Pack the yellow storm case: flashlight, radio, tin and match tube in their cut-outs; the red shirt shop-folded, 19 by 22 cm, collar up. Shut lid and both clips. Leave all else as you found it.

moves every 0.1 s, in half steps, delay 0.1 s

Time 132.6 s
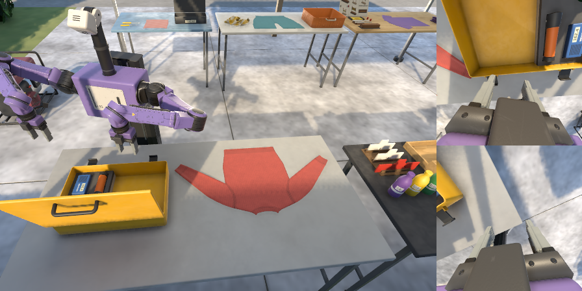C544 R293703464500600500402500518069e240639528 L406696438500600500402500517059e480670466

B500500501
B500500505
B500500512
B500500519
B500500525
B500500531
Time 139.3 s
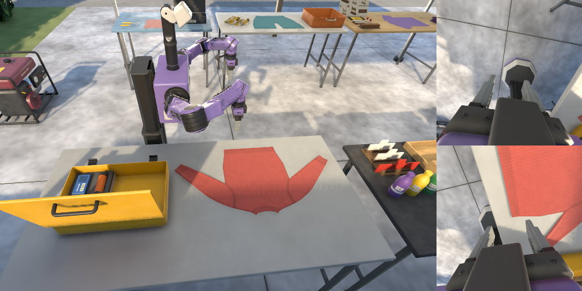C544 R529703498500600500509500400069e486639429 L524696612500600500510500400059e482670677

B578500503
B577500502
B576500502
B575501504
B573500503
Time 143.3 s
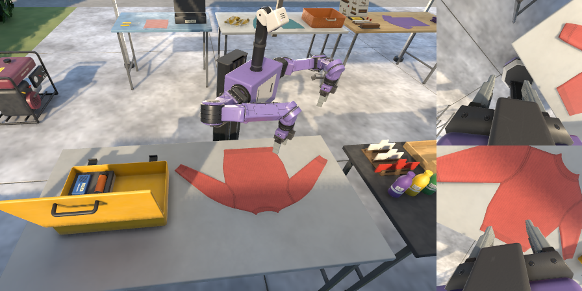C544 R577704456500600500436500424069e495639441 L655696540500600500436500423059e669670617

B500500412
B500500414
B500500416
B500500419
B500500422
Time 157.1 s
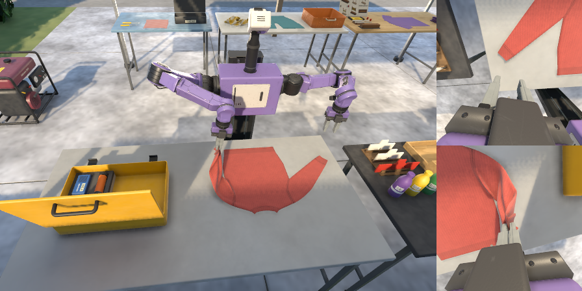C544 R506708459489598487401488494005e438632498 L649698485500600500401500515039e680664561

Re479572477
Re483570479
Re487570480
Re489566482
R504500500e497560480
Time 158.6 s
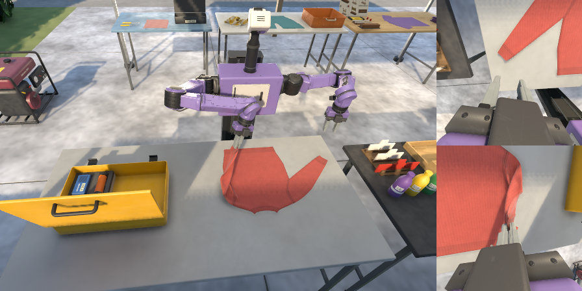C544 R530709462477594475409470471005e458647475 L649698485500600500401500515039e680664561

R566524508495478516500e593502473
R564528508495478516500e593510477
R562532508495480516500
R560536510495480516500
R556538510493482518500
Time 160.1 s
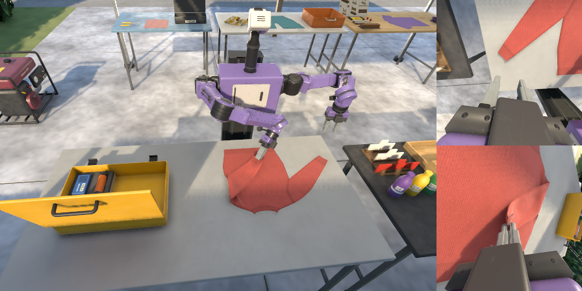C544 R560735466456576453443436448004e510658471 L649698485500600500401500515039e680664561

R508554500493492516500e542542513
R504538500
R502520500
hold
hold
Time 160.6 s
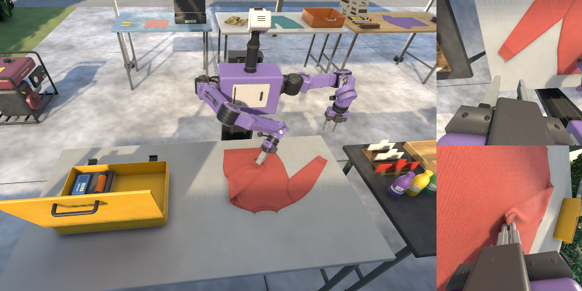C544 R562744466452571448451430448004e517666473 L649698485500600500401500515039e680664561

hold
hold
R498498498500500500505
R496494496500500500515
R494492494
R492490494500500500510
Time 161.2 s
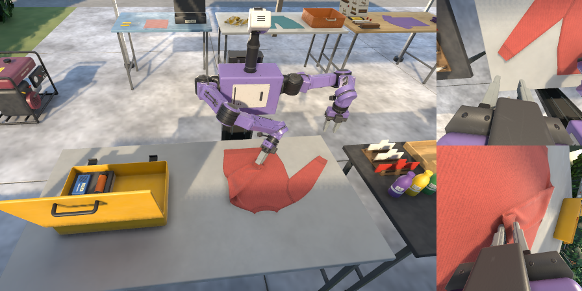C544 R562744466452571448451430448019e517666473 L649698485500600500401500515039e680664561

R492492496
R494492496
R496494496
hold
hold
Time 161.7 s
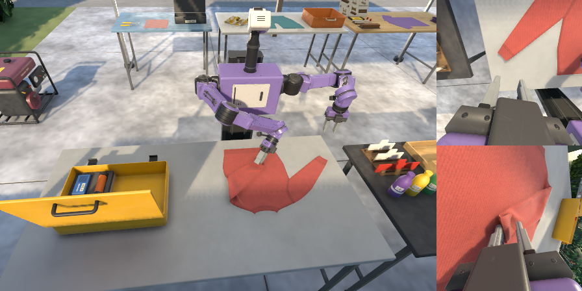C544 R560742465452571448451430448029e515664472 L649698485500600500401500515039e680664561

hold
R508484508 L500506498500494500500
R515466519 L502512496500486500500
R527442531e523456517 L502520494500476500500
R531428539e525448521 L504524492500470500500
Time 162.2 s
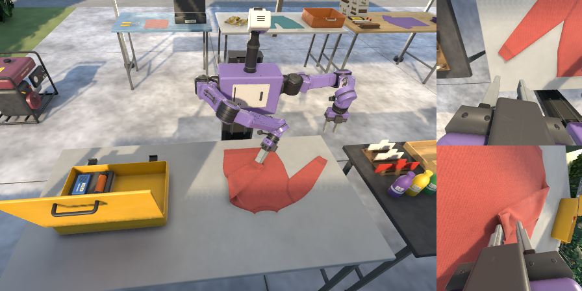C544 R562739466452571448451430448029e516662473 L649700485500600500401500511039e680664561

R513426536506504492500e492448506 L504528490500466500500
R485432529513508482500e450452488 L504530490500464500500
R459440523517512475500e411460473 L504530490500464500500
R447446520521514471500 L502530488500464500500
R443446518521514469500 L504528488500464500500
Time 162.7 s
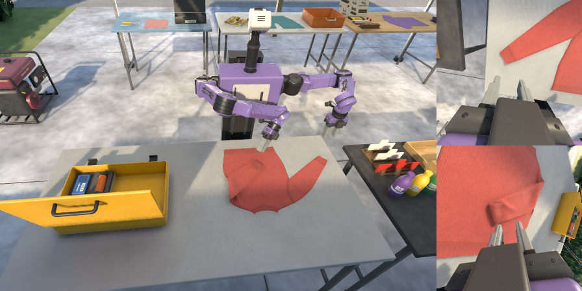C544 R561724473458579455442439446029e512652473 L650706483500600500401500486039e680664560

R443448520521514469500 L504530490498462500500
R445446518521514469500 L504530490498462500500
R441446518521516471503e374498493 L504530490500464498500
R431448514521516473500 L504530490500464500500
R420454511519518477503 L504530490500464500500
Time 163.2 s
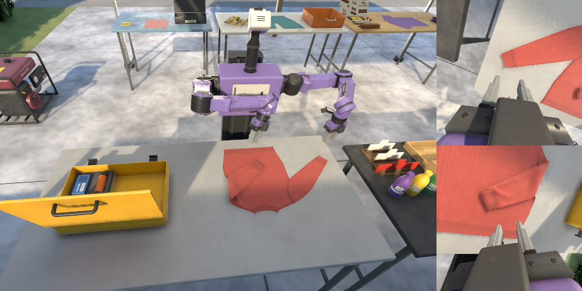C544 R551714477473591470427460445031e487648469 L651712481500600500408500462039e680665559

R410458507517520481500e365500527 L504530490500464500500
R406458507515520483500e365506537 L504530490500464500500
R404458505515520485500e366512547 L504530490500464500500
R404458505515520485503 L504532490500466500500
R402460504515520485500 L504548492500474498500
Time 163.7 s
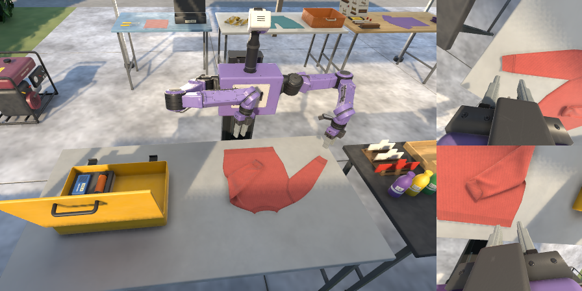C544 R531703479486598485414480453037e458649474 L652719478500600500422500437039e681665558

R402460504515520485500 L502568496
R404458505515520485500e385522592 L500584498498494500500
R406458505515520485503e398526596 L500590500
R418464505512518486500 L500580500
R434472504510514488500 L500564500
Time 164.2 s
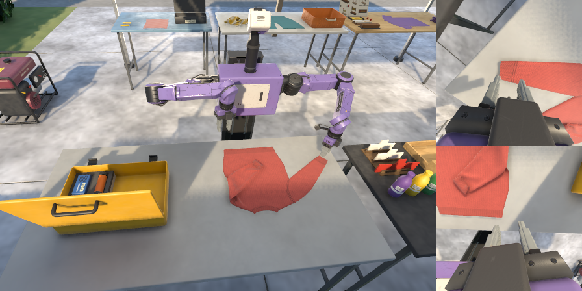C544 R511694480497600496407496464040e433653492 L653734478500600500429500430039e681667556

R460482503 L500540500
R480492499504504498500
hold
hold
hold
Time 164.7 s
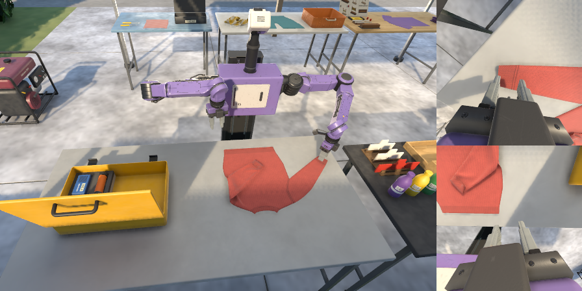C544 R504691480501600500405501469040e425655502 L653741477500600499429499430039e681668555

hold
L500504502
L502510504500500500495
L504516506
L506518506500500500496
L506518506
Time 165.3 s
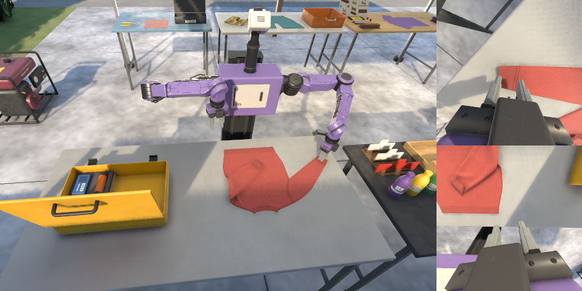C544 R504691480500600500405501469040e425655501 L653743478500600499429499430030e681668555

L506516504
hold
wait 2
L500500502
hold
hold
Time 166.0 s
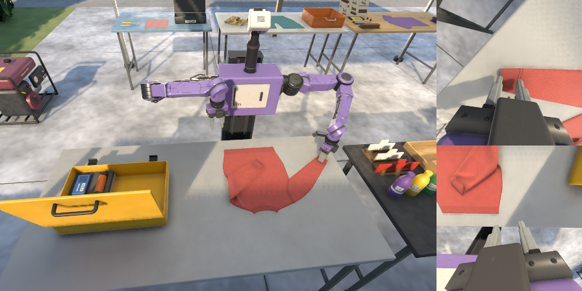C544 R504691480500600500405501469040e425655501 L654745479500600499429499430030e681668556

L500502500
L500508500
L500512500
L500514500
L498512500
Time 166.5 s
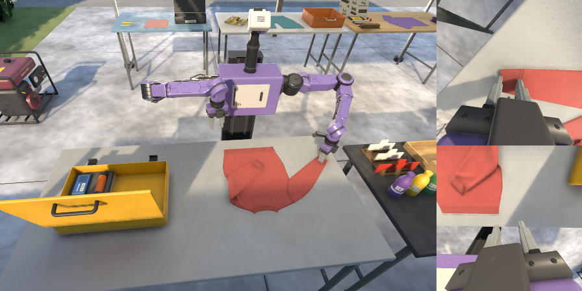C544 R504691480500600500405501469040e425655501 L654746479500600499429500430030e681668555

L498512500
L500514500
L500514500
L500500500
hold
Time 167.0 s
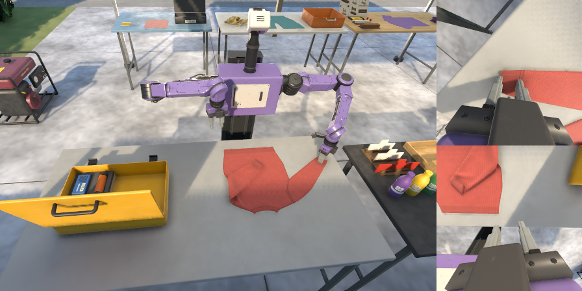C544 R504691480501600500405501469040e425655501 L654748479500600499429500430030e681668555

hold
hold
hold
hold
hold
hold
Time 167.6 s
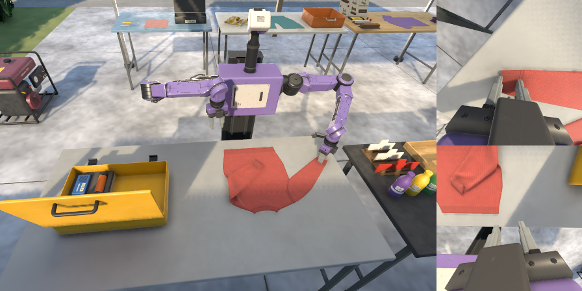C544 R504691480501600500405501469040e425655501 L654748479500600499429499430030e681668555

L500502500
L500504500
hold
L500504500502500500494
L498506498
L498506496500500500496
L496504496
L496504496500500500495
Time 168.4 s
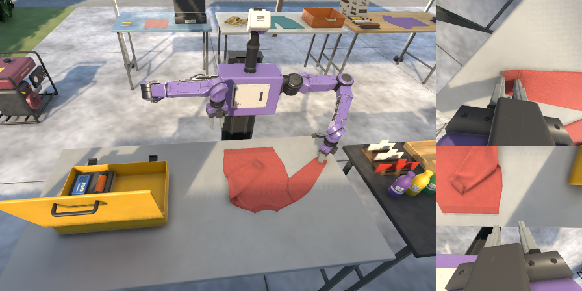C544 R504691480501600500405501469040e425655501 L654748479500600500429500430021e681669554

L496506496
L496506496500500500496
L496504496
L496504496500500502496
L496506496
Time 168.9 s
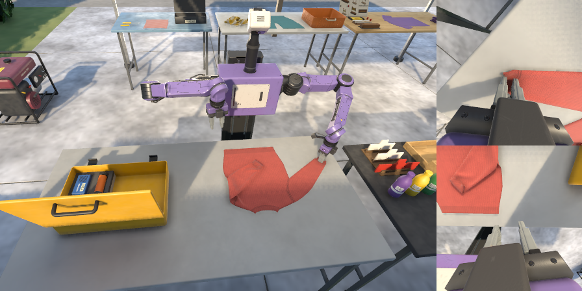C544 R504691480501600500405501469040e425655501 L653748478501600500429500430012e681669554

L496506496500500500497
L496504496
L496504496500500500500
L496506496
L496506496
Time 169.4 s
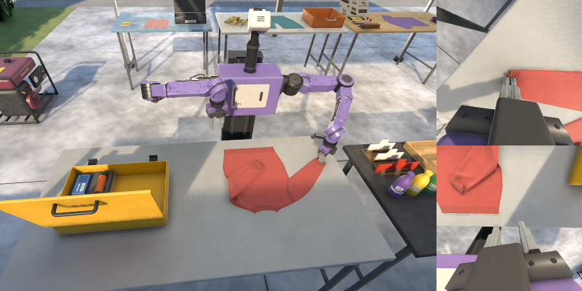C544 R504691480501600500405501469040e425655501 L652748477500600500429500430002e681669553

hold
L498504498
hold
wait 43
L498484500500504500500
L496464500500508500500
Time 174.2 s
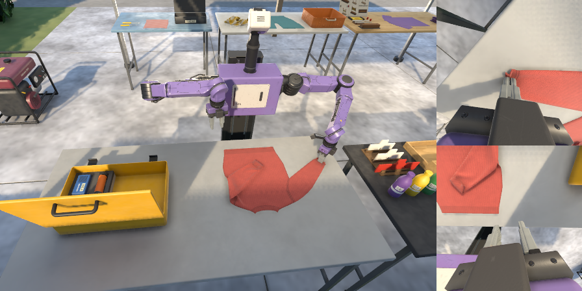C544 R504691480501600500405501469040e425655501 L652748477500600500429500430001e681670552

L492444500500510500500
L488438500500512502500
L482436499500514500500
L478438499500514500500
L472440499502516500500
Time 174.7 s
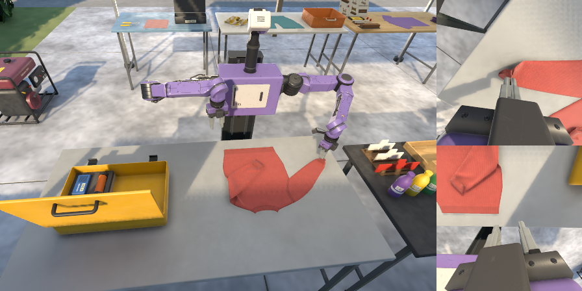C544 R504691480500600500405501469040e425655501 L650738477500600499424499435001e681668554

L470444497502516500500
L478460499
hold
hold
hold
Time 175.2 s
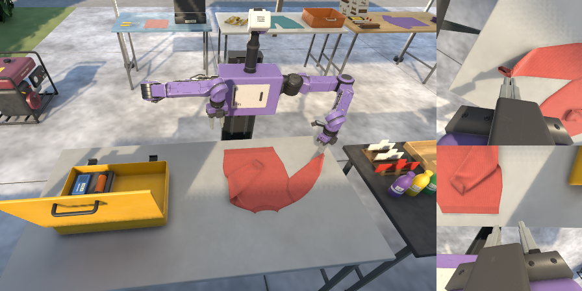C544 R504691480500600500405501469040e425655501 L645727477500600500418500443001e681668552

hold
hold
hold
hold
hold
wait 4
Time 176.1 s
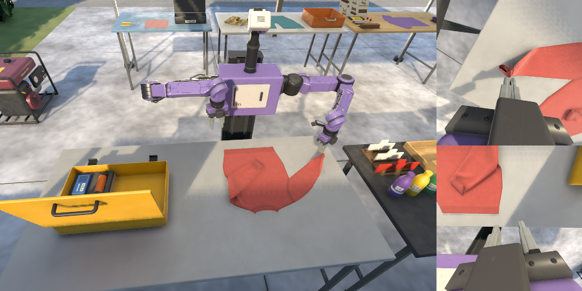C544 R504691480500600500405501469040e425655501 L645727477500600500418500443002e681668552

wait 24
R496500494500498500500 L484482499500506500500
R491500486500494500500 L470464499500512500500
R485500475500490500500 L456450496500518500500
R479500467500488500500 L450448496500520500500
R479500463500486500500 L444450496500522500500
R479500461500486500500 L442452498500522500500
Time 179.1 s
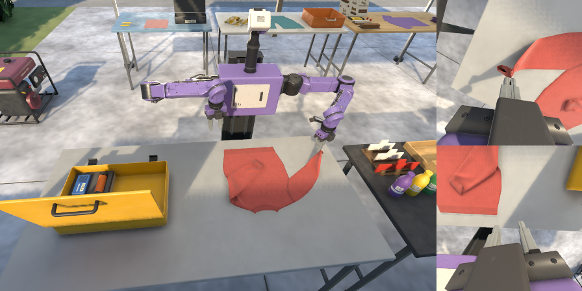C544 R502691476500600500406501465040e424656502 L639721476500600500414500450002e681669549

R479500461500484500500 L440456498498522498500
R477500461500484500500 L436460498496522494500
R477500463500484500500 L434462496496524492500
R477500463500486500500 L430466497496524490500
R477500461498486500500 L428470497496524490500e483504419
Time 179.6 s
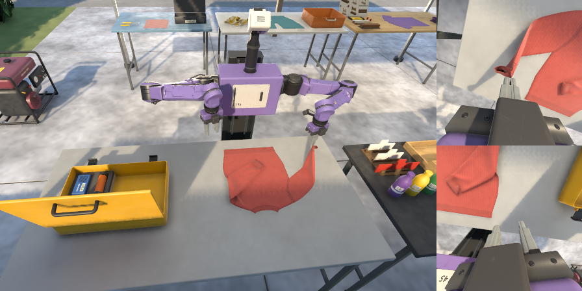C544 R497691468501600501411501454040e424658503 L626711476503600498407502464002e680669538

R477500461498486500500 L426474497494524490500e477502415
R477500461498486500500 L424476497494524488500e471500411
R477500463500486500500 L424480497496526488500e465496409
R477500463500484500500 L422486497496526488500
R477500461500484500500 L422490495496526488500
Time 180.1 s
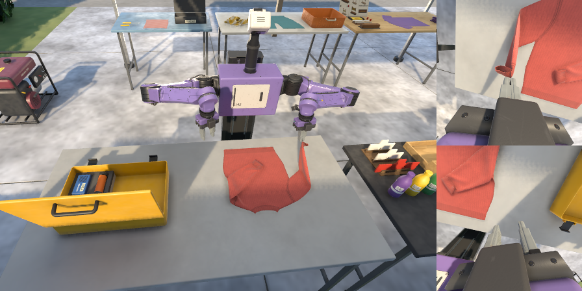C544 R493691460501600501416501445040e424659502 L611706475511599494402509481002e675669520

R479500461500484500500 L422494495496526488500
R479500463500486500500 L420496497498526488500
R481500469498488500500e504510492 L422502497498526488500e433484420
R485500475498490500500 L422504497498524488500e429486423
R491500486 L422510497498524488500e428476431
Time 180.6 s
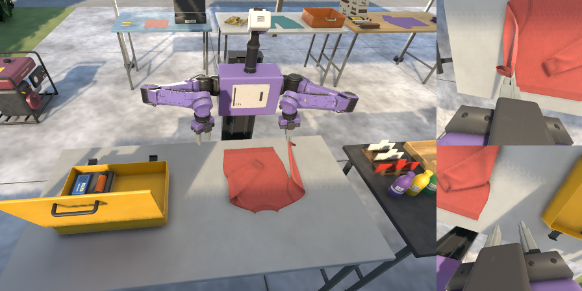C544 R488691452501600501423501436040e424660501 L594704474518598490402518500002e664665502

L424512497498524488500
L426518497499524486500
R500500500 L428522497501524486500
L430526497501524486500e422498451
L434528498500522488500e417508457
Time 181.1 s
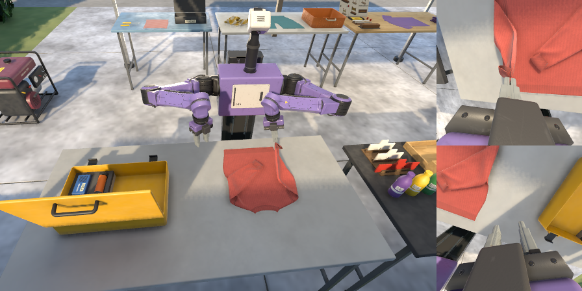C544 R487691450501600500425501434040e424661501 L578707474526595485406529517002e647660488

L436532498500522488500e421502463
L440536498499520486500e421494469
L442540498501520486500e423500473
L446542498501520486500e425514477
L450544498501520486500
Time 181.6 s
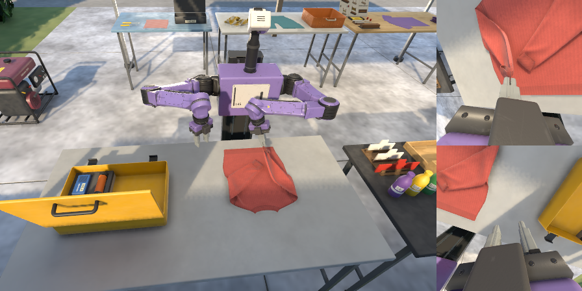C544 R487692450501600500425501434040e424661501 L566713473533593481412537530002e630660480

L454548498501518486500
L458550498500516488500
L462554501500516488500e436518492
L468556499499516486500
L472558499499514486500
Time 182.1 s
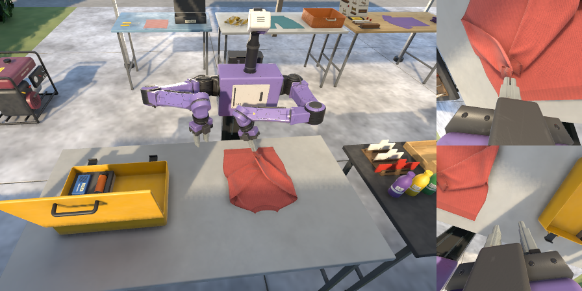C544 R487692450501600500425501434040e424661501 L555725473540589477422546542002e615665477

L478558499499514486500
L482560501500512488500e458542500
L488560500500512488500e468544501
L492558500500510488500e472546503
L496542500e478532503
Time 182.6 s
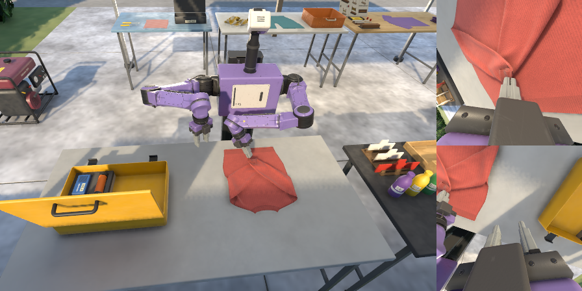C544 R487692450501600500425501434040e424661501 L550736472546584473431554549002e605671476

Le492514502
hold
hold
hold
hold
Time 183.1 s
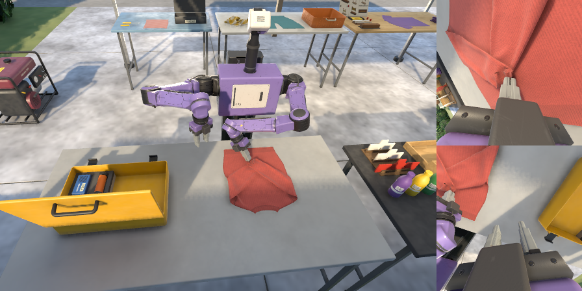C544 R487692450501600500425501434040e424661501 L550743472549582471435557551002e603675477

L502498498500500500508
L504496498500500500515
L506494496
L506494496500500500509
L506494494
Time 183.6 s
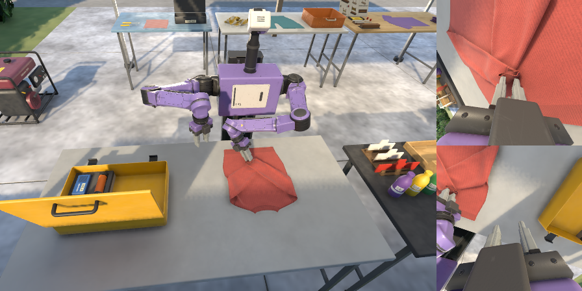C544 R487692450501600500425501434040e424661501 L550742472549582471435556551025e603674476

L506494494
hold
L502494500
L494482506e494488500
L484462509e484470499
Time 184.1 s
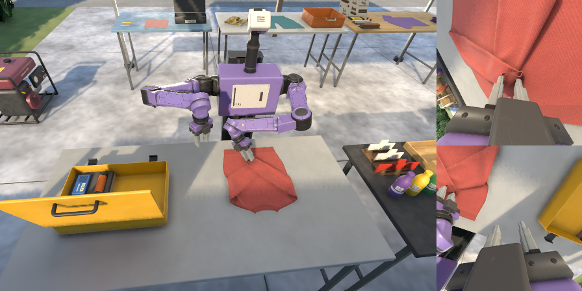C544 R487692450501600500425501434040e424661501 L551741471549582471435557551026e604673476

L471434517e470444503
L465416521500498500500e468430505
L473416523500490508500
L489428522501480516497
L505442518503472524500
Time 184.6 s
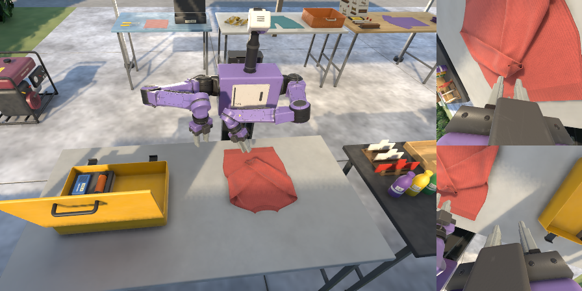C544 R487692450501600500425501434040e424661501 L545727475548583472432555549024e600663477

L511448516505468526500
L511448516505468526500e556476502
L511448516505466526497
L509448516505466526500
L511448516505466528500
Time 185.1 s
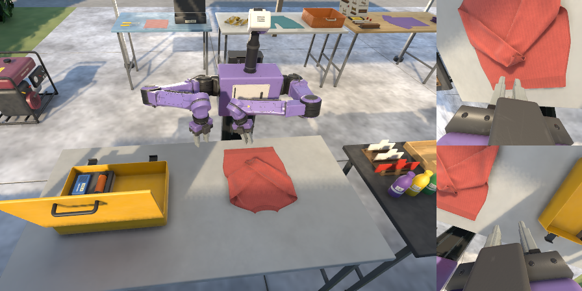C544 R487692450501600500425501434040e424661501 L547716478537591484416541535020e609656477

L511446516505468528500
L511446514505468528500e560484512
L509446514505468526500e558490512
L509446514505466526496e556492514
L507446514505466526500
